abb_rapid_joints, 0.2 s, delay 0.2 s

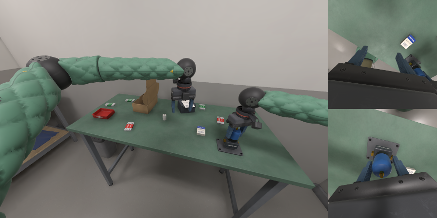R joints -40 94 44 136 94 -90 47, 496 -434 996, 0 0 -100, -3 100 0, 57. L joints 105 12 -91 104 -76 88 -89, 625 -187 1091, 0 0 -100, 0 -100 0, 81. Torso joints 622. Base. Head -9 31. Camera 150 -20 1403, 84 -13 -53, -15 -99 0
T_ROB_R: MoveAbsJ [-40.0,93.8,44.0,136.3,94.3,-90.4,47.3], vmax, fine, tool0;
T_ROB_R: g_MoveTo 57.5;
T_ROB_L: MoveAbsJ [104.9,12.1,-91.2,103.6,-76.1,88.0,-88.6], vmax, fine, tool0;
T_ROB_L: g_MoveTo 81.0;
Set_torso [621.8];
Set_base [0.0,0.0,0.0];
Set_head [-8.6,31.4];

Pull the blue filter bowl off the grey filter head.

T_ROB_R: MoveAbsJ [-41.4,93.7,45.4,136.3,94.3,-90.6,95.0], vmax, fine, tool0;
Set_base [-0.1,-0.1,0.0];
Set_head [-8.7,31.5];
